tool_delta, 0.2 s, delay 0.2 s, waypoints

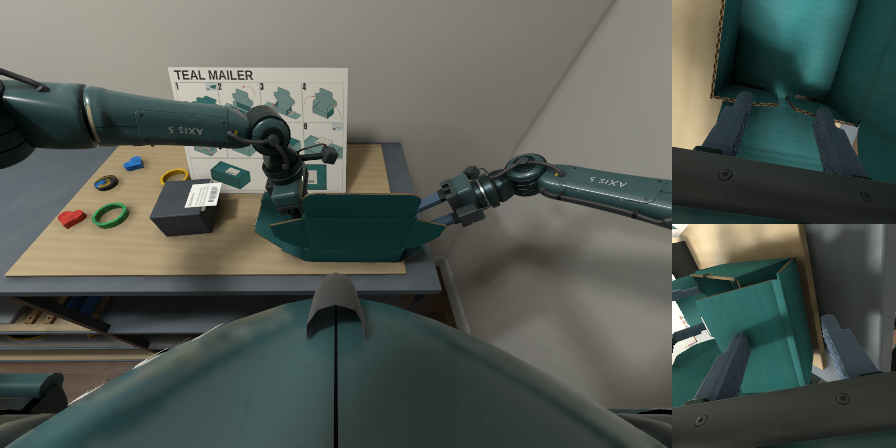R 185 436 355, -79 61 -1, 61 79 -1, 65. L -63 422 348, 22 98 -5, 0 -5 -100, 56. Base. Head 0 52. Camera 510, 0 79 62, 100 0 0

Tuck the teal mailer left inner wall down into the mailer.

R502464537467502498494 L497500507498499500501 B500500500 E499499
